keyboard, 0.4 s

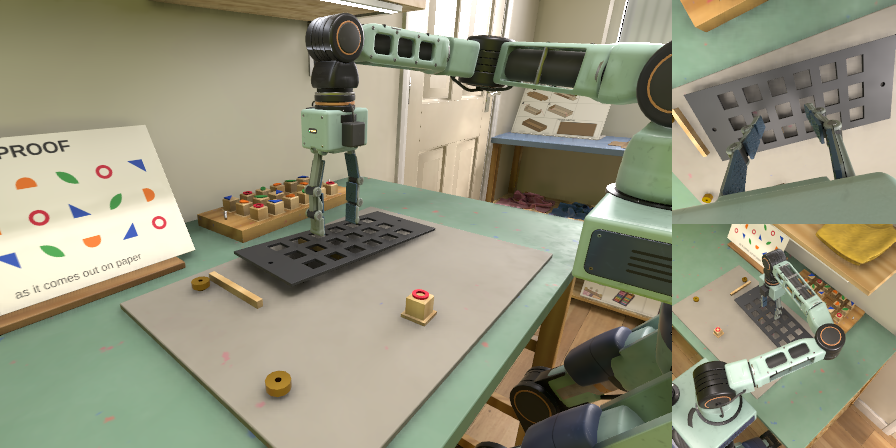R -2 230 636, 0 100 0, 71 0 70, 72. Base. Camera 301, 0 36 93, 100 0 0

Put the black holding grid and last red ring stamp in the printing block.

> a2 f5 w5 k1 e1 l1
